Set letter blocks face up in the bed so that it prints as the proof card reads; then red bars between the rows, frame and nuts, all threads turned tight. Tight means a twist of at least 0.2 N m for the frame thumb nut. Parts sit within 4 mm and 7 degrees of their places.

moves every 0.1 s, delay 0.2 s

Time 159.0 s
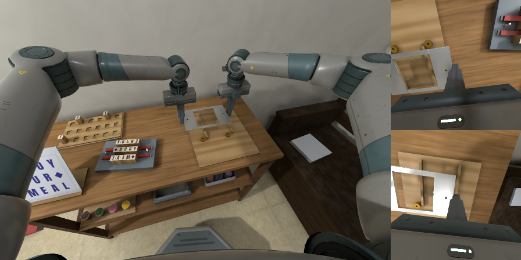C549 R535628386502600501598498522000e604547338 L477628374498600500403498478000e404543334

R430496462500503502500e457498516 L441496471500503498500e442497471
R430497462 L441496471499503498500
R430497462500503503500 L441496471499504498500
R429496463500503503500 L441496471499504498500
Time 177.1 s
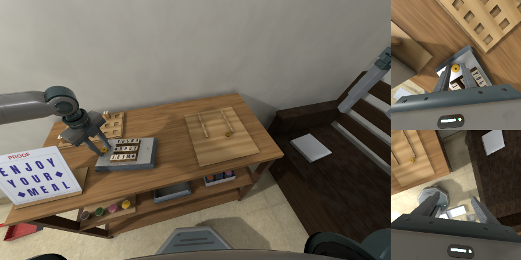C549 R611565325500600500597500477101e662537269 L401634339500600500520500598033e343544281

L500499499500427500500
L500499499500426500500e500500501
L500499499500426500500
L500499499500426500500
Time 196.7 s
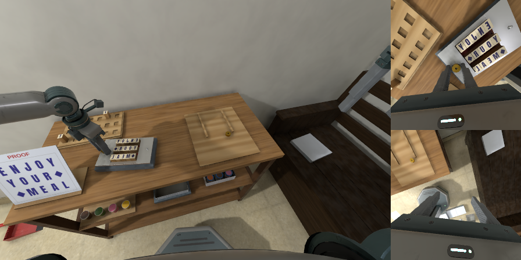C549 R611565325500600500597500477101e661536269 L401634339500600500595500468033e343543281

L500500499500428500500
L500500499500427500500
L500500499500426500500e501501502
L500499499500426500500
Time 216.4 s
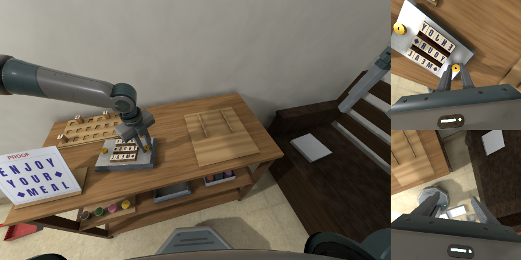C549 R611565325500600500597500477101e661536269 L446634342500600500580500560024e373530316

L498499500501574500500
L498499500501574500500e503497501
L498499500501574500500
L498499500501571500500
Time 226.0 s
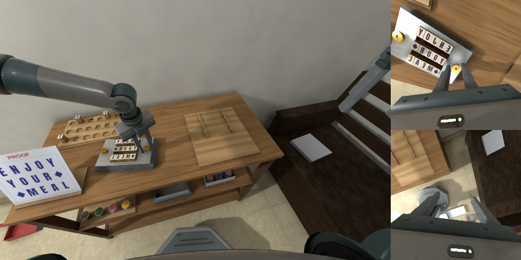C549 R611565325500600500597500477101e661536269 L446634342500600500558500582033e373530316

L500500499500426500500
L499499499500426499500e501499500
L499499499500427499500
L499499499500427500500
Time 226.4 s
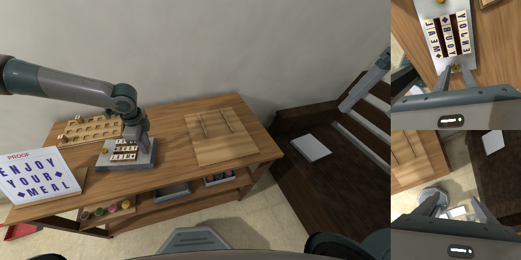C549 R611565325500600500597500477101e661537269 L446634342500600500478500598033e373530316

L499499499500426500500
L499499499500426500500e501501501
L499499499500426500500
L499499499500426500500
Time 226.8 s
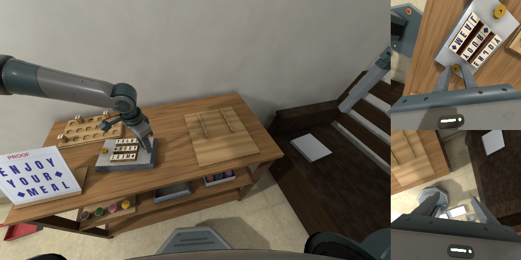C549 R611565325500600500597500477101e661536269 L446634342500600500413500549033e373530316

L500500499500426500500e500501501
L499500499501426499500
L499500499501427499500e501499500
L499499499500427499500
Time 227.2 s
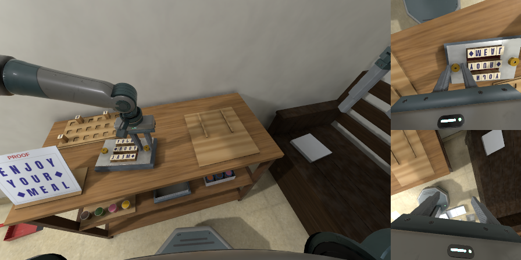C549 R611565325500600500597500477101e661536269 L446634342500600500405500468033e373531316

L500499499500429499500
L500499499500441500500
L499499499500457500500
L499499499500475500500
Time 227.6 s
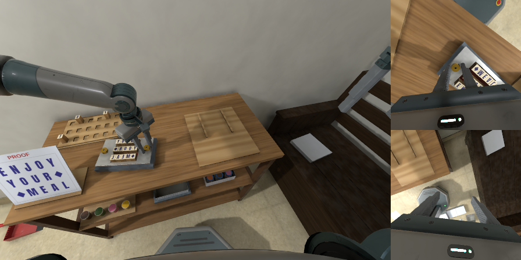C549 R611565325500600500597500477101e661536269 L446634342500600500458500409033e373531316

hold
L499500499
L499500499500499500488
hold
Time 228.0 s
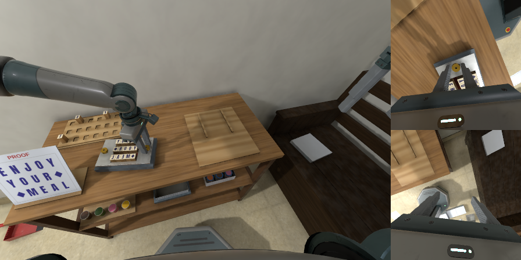C549 R611565325500600500597500477101e661536269 L446634342500600500486500401033e372531316

hold
hold
L499500500500500500496
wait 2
L499500500500523500500e501499501
L499500500500547500500
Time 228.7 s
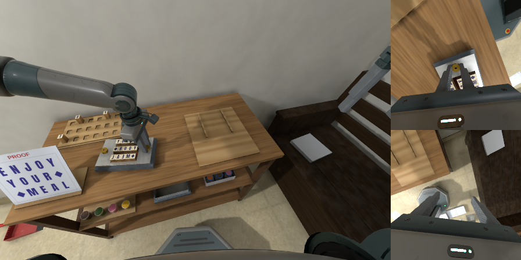C549 R611565325500600500597500477101e661536269 L446634342500600500486500401024e372531316

L499500499501565500500e503496501
L499500499500571500500
L499500499500573500500
L499500499500573500500
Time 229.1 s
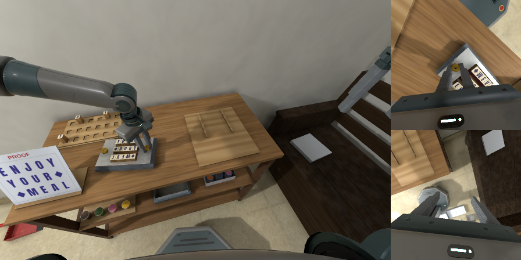C549 R611565325500600500597500477101e661536269 L446634342500600500433500426024e373530316

L499500499500574500500e501500501
L499500499500574500500
L499500499500574501500e503496502
L498500499501574501500
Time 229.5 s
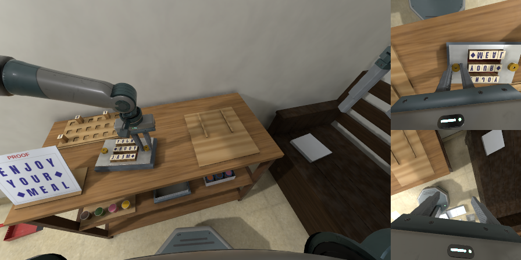C549 R611565325500600500597500477101e661536269 L446634342500600500400500500024e373531316

L498500499501574501500
L498500499500574501500e503499502
L498500499500574501500
L498500499500574501500e503497502
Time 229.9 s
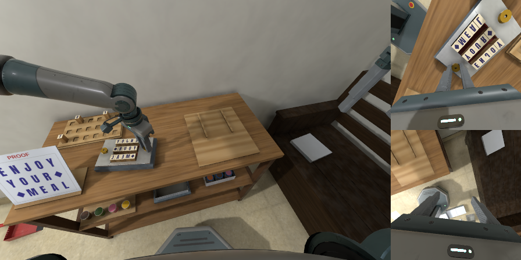C549 R611565325500600500597500477101e661536269 L446634342500600500433500574024e373530316

L498500499500574501500
L498500499501574501500
L497500500501574501500e502498501
L497500500501574500500
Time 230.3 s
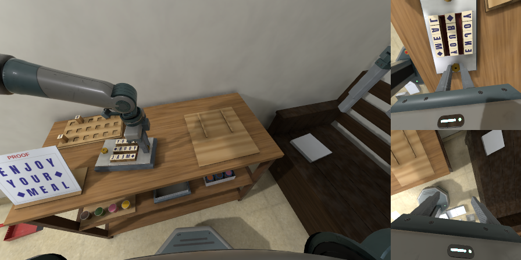C549 R611565325500600500597500477101e661536269 L446634342500600500510500600024e373530316

L497500500500574500500
L498500500500573501500e500500501
L498500500501573501500
L498500500501574501500e503499502
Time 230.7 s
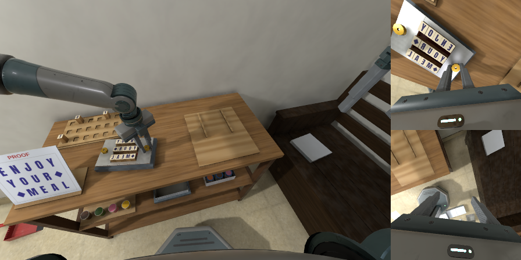C549 R611565325500600500597500477101e661536269 L446634342500600500580500560024e373530316

L498500500501574500500
L498500500501574500500e503498501
L498500500500574500500
L498500500500571500500
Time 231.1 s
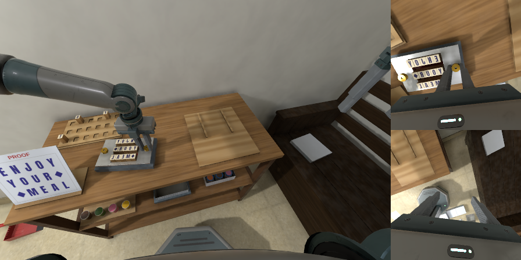C549 R611565325500600500597500477101e661536269 L446634342500600500598500481024e373529316

L499500500501558500500e502499501
L499500500501542500510
L499500500501525500509
hold
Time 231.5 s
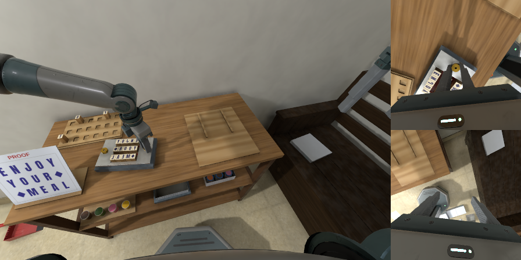C549 R611565325500600500597500477101e661536269 L446634342500600500564500423034e374529316

hold
L499499499500498500500
L499499499500477500500
L499499499500454500500
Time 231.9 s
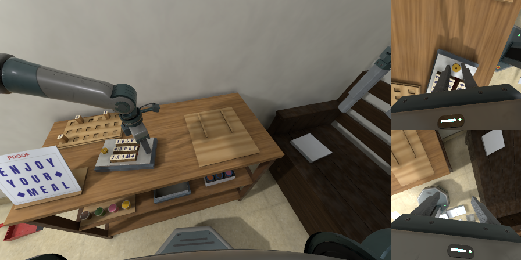C549 R611565325500600500597500477101e661536269 L446634342500600501555500417033e374529316

L499499499500437500500e501501501
L499500499500430500500
L499499499500428500500e501500501
L500499499500427499500
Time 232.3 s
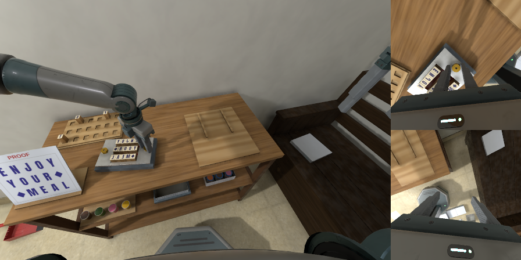C549 R611565325500600500597500477101e661536269 L446634342500600500592500462033e374529316

L499499499500426499500e500500500
L499500499500426500500
L499500499500426500500
L500500499500426500500e501500501
